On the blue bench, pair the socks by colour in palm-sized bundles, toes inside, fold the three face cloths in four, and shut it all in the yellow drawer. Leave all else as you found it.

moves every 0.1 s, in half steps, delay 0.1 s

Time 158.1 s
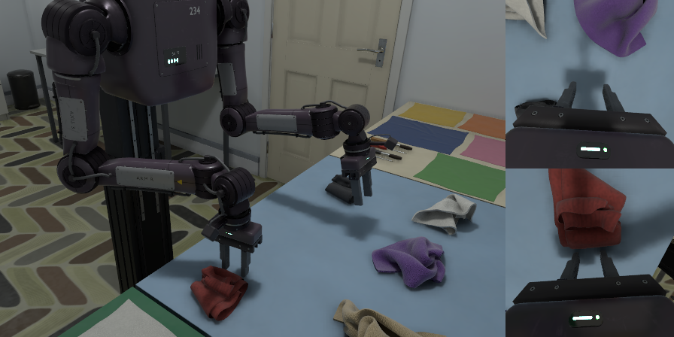C525 R492652438501600498411502545039e406600459 L575634488521597484439500421051e490600546

R536434482493476493507 L498498501500502500505
R536448478492472496500 L499498498500506500500
R535464474492470498513 L498498494499512498510
R535472474492470498500 L499496491498516497500
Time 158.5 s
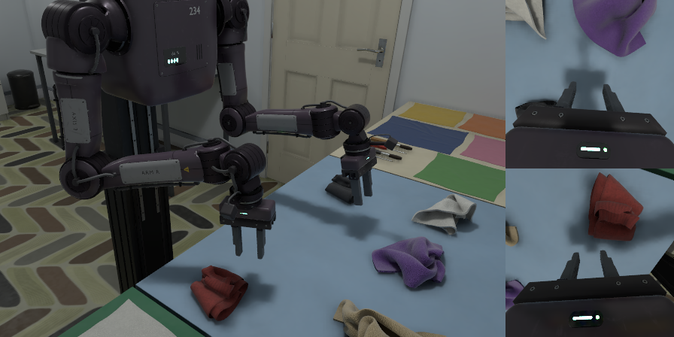C525 R501638434507600494404508526039e411600453 L575634488520597484438500422055e489600546

R535474474492470498507 L498494487499516498505
R536476471493470500500 L498492479499516498500
R536478468493470500506 L500494476499516498505
R537478470492468498500 L501494470499516498500
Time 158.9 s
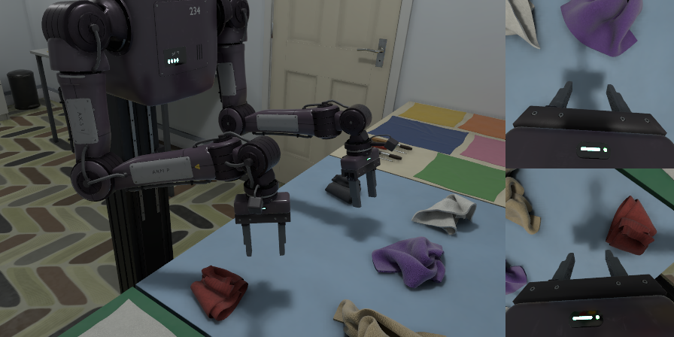C525 R509633428509599489400509502058e419599450 L575633484520596480428500430066e489599543

R537480470492468498506 L501490466498514497505
R538480464492470498500 L498488462498516497500
R540482463492470498506 L500488457499516498505
R540484463493470500500 L502488453499516498500
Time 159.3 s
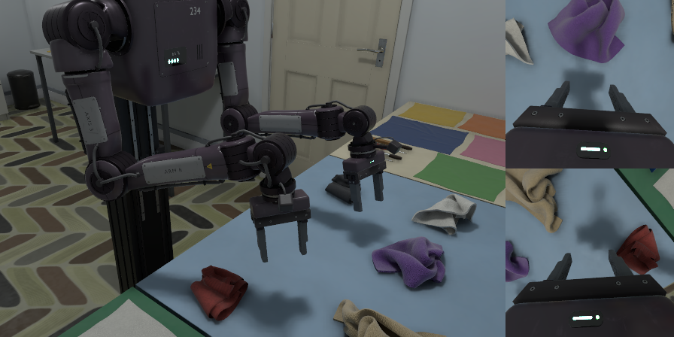C525 R518629420512598486403509477070e427598449 L576632477519595477420501440076e491598538

R542484462493470500506 L501488448498516497505
R543486461490470500500 L501486444498514497500
R542488459490470500506 L501484441499514498505
R543488456492470498500 L502484436497516499500
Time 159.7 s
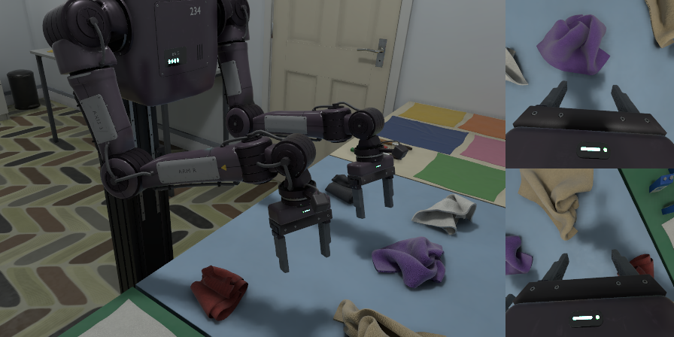C525 R528626412516597483411507455082e435595447 L576630465517595474414502449086e495596533

R544488455492470498506 L503484433497516499505
R546490454492470498500 L500482430498516497500
R547494451492468498506 L501480427498516497505
R547494448492468498500 L502480421498516497500
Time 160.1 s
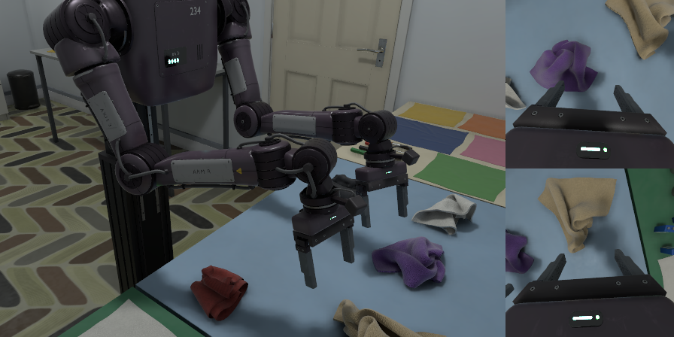C525 R539624401520596482424503435094e445591444 L577626450515594471408502460096e501592524

R545494452492472498500 L501482424499514498500
R526496470494484499500 L500488454499508498500
hold
hold
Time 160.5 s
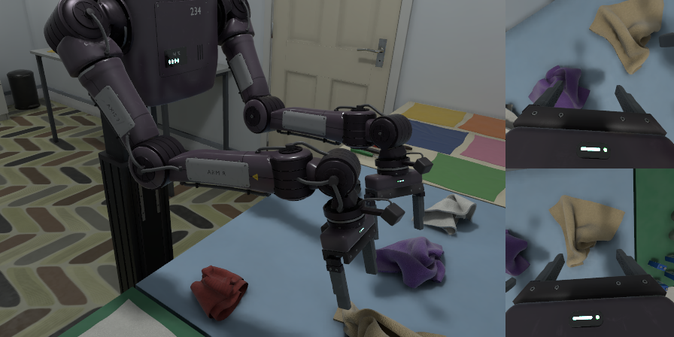C525 R548624392524595481439500421100e452584439 L578623434513594469405503470101e507585516

hold
R498498501500500500500
R500500500
L500500500
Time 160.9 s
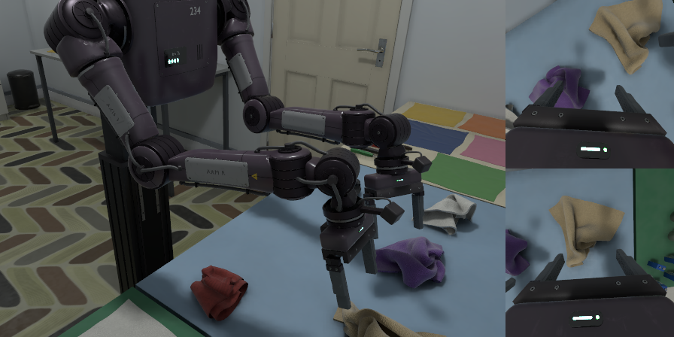C525 R548623392525595481439500421100e452585439 L578623435513594468405503470101e507585516

L501500502
hold
hold
hold
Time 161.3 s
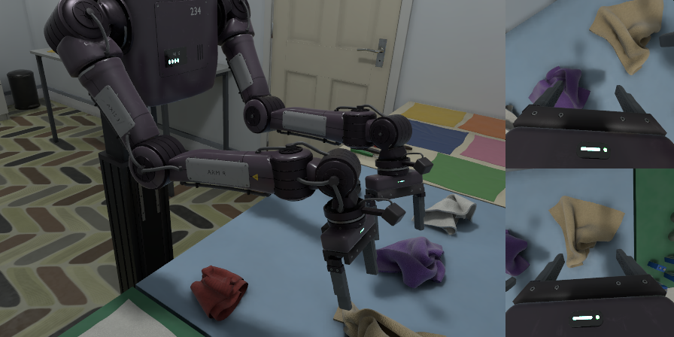C525 R548623392525595481439500421100e452584439 L578623435513594468405503470101e507585516

hold
R490524531501496504482
R482548558503492508464
R484554565503490508500
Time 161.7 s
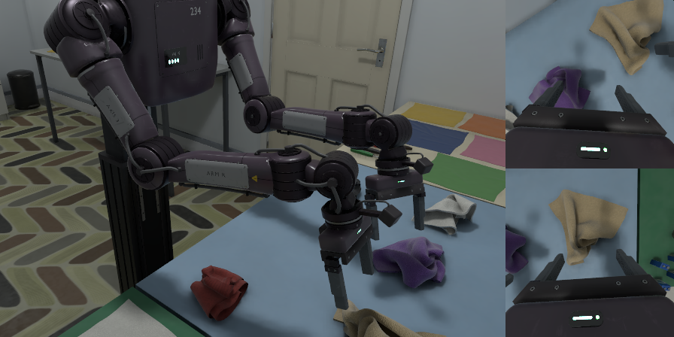C525 R547627396522596482441499419100e451585440 L579623435513594468405503470101e507585516

R486550558503490508460
R488548547504490509460
R492546537504490509460
R495544528506490508460
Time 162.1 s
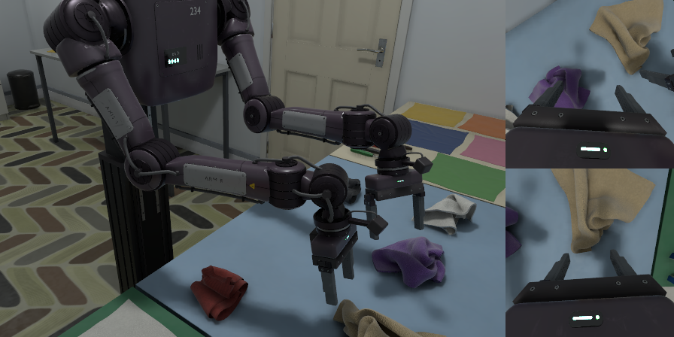C525 R544639407517598486447497415070e448589444 L578623435513594468405503470101e507585516

R497544517505490507465
R501540504505494507500
R503540498507498510500
R507534493507500510500
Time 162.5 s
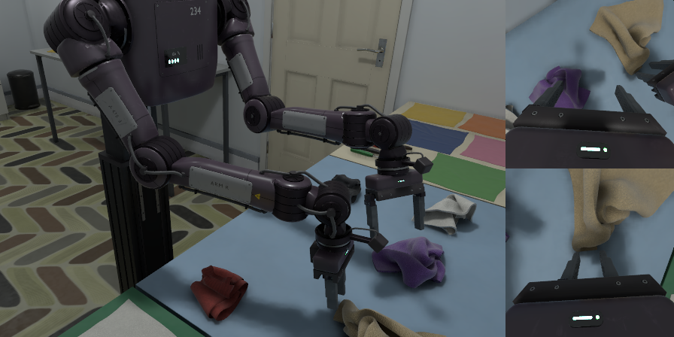C525 R544649410512599491452498412030e451588445 L579623435513594468405503470101e507585516

R508528494506500508500
R504522495
R499516498
R498510501
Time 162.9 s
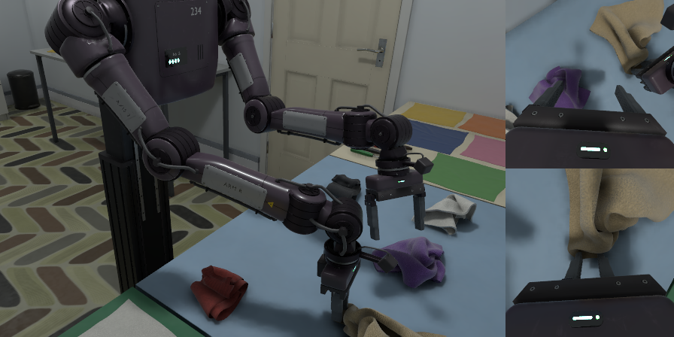C525 R546656409507600494452498412028e458582443 L579623435513594468405503469101e507585516

R498508501
hold
hold
hold
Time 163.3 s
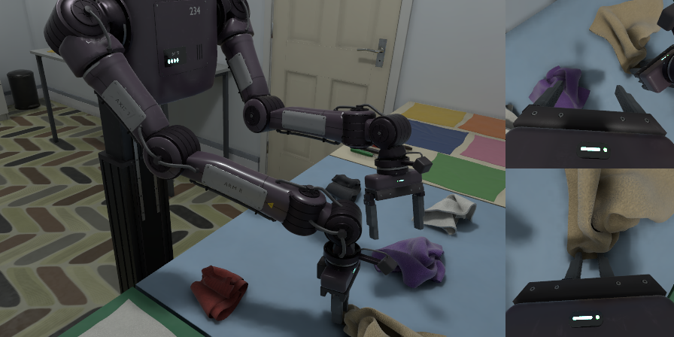C525 R546656409507600494452498412028e459581442 L578623435513594468405503470101e507585516

R496506501500500500491
hold
hold
hold
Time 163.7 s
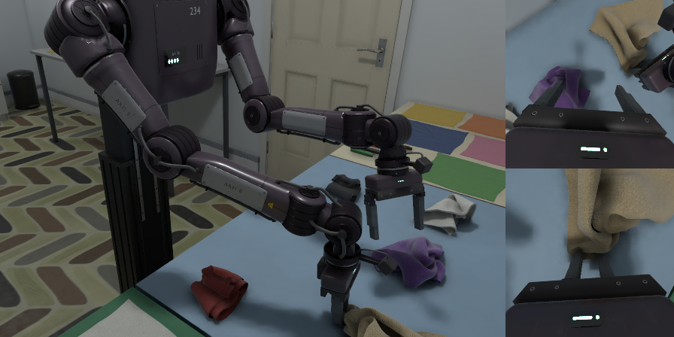C525 R546656409508600495453499412028e459581442 L578623435513594468405503470101e507585516

hold
R494506502499502503503
R494506502499502503496
R494506502500500500500
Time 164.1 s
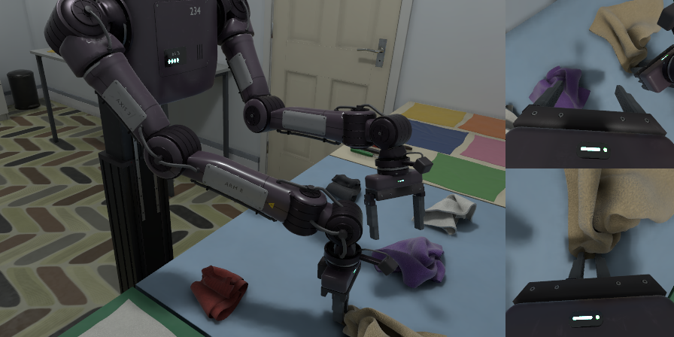C525 R546656409507600495452499412019e459580442 L578623435513594468405503470101e507585516

hold
hold
R493506500498500501493
hold
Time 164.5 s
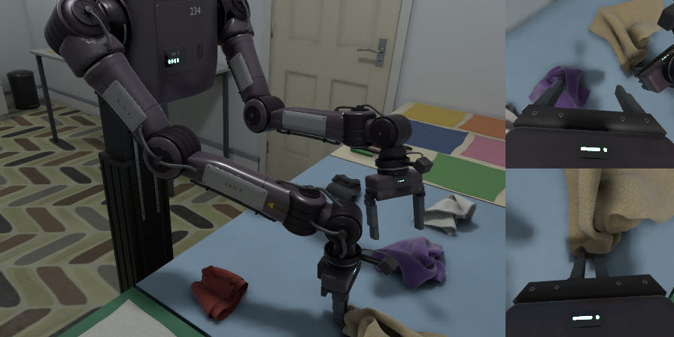C525 R546656409508600495452499412009e459581442 L579623435513594468405503470101e507585516

R493506500501500502503
R494506502501500502497
hold
hold
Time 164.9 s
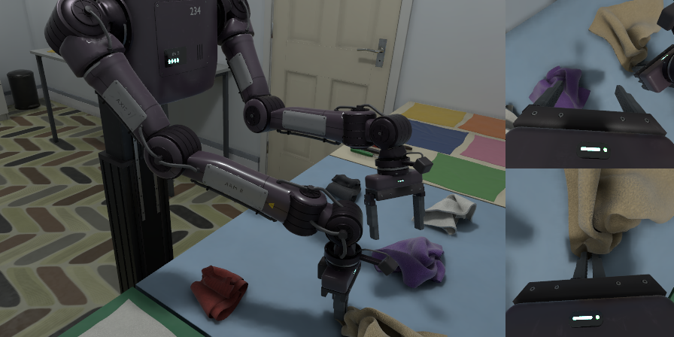C525 R546656409507600495452499412009e459580442 L578623435513594468405503470101e507585516

R494504502498500501494
hold
hold
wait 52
R487490506499504498500
